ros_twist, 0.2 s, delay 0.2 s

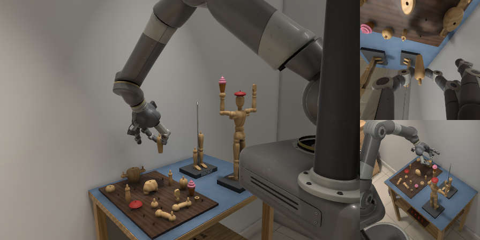R 647 201 195, 33 -46 -82, 85 53 4, 20, tips 0 -23 175, 30 95 177, 0 20 178, -30 100 174. Camera -278 472 454, 91 -36 -19, -37 -93 -3

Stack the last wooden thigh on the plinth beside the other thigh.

twist: {linear: {x: 0.056, y: -0.226, z: 0.012}, angular: {x: 0.00, y: 0.00, z: 0.00}}
gripper: {position: 0.005}
thumb: {thumb_x: 0.000, thumb_y: 0.000, thumb_z: 0.000}
index: {index_x: 0.000, index_y: 0.000, index_z: 0.000}
middle: {middle_x: 0.000, middle_y: 0.000, middle_z: 0.000}
ring: {ring_x: 0.000, ring_y: 0.000, ring_z: 0.000}
